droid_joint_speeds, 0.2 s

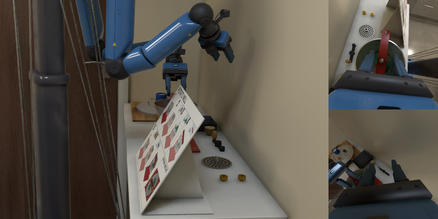R joints 44 -9 139 47 -102 133, 411 -314 363, 70 33 -64, 42 -91 0, 47. L joints -35 4 99 42 -91 108, 329 -143 207, -26 -63 -73, -92 39 0, 49. Torso joints 831. Base. Camera -466 -1429 537, 48 84 -26, 87 -49 4

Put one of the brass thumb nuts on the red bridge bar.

[-0.01, 0.00, 0.01, -0.01, 0.00, 0.01, 0.50, 0.24, -0.17, 0.45, 0.00, -0.11, 0.31, 0.51, 0.000, 0.000, 0.000, 0.00]
